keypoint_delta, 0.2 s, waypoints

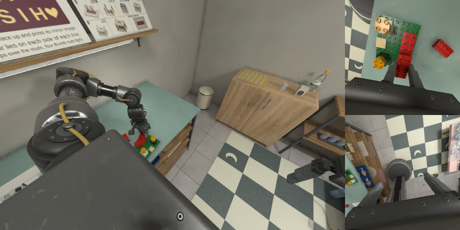R 328 291 33, 0 100 0, 77 0 -64, 110. L -182 638 416, 0 100 0, -86 1 51, 30. Base. Head 40 47. Camera 721, 1 74 68, 100 -1 0

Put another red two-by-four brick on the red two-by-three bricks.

R499499502500501499500500499 L500500502487500506513499490 B500500500
